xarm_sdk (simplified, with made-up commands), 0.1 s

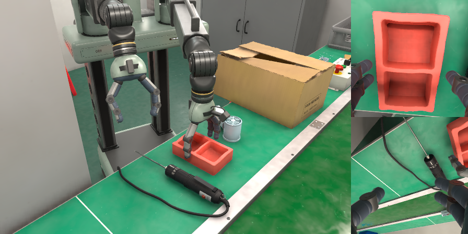R 642 -230 182, 46 -5 -89, 13 99 1, 72, tips 0 -45 145, 12 44 147, -12 44 147. L 678 -54 50, 1 1 -100, 38 -93 0, 106, tips 0 62 146, 12 -61 147, -12 -60 147. Camera 1266 -422 575, -76 37 -53, 44 90 -1
right.set_servo_cartesian([641.6, -229.9, 181.7, 179.4, 27.7, 172.5])
right.set_gripper_position(487)
right.move_thumb(0.0, -45.1, 145.4)
right.move_index(11.5, 44.2, 146.7)
right.move_middle(-11.5, 44.4, 146.7)
left.set_servo_cartesian([678.2, -54.2, 50.3, -179.9, -0.9, 22.2])
left.set_gripper_position(714)
left.move_thumb(0.0, 62.4, 145.8)
left.move_index(11.5, -60.9, 146.9)
left.move_middle(-11.5, -60.5, 147.0)

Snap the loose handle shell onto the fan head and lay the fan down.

right.set_servo_cartesian([641.4, -229.7, 181.6, 179.5, 27.7, 172.5])
right.set_gripper_position(488)
right.move_thumb(0.0, -44.9, 145.4)
right.move_index(11.5, 44.9, 146.6)
right.move_middle(-11.5, 44.6, 146.6)
left.set_servo_cartesian([678.6, -53.2, 32.4, -180.1, 0.0, 22.2])
left.set_gripper_position(717)
left.move_thumb(0.0, 62.7, 145.8)
left.move_index(11.5, -62.0, 146.8)
left.move_middle(-11.5, -61.6, 146.9)
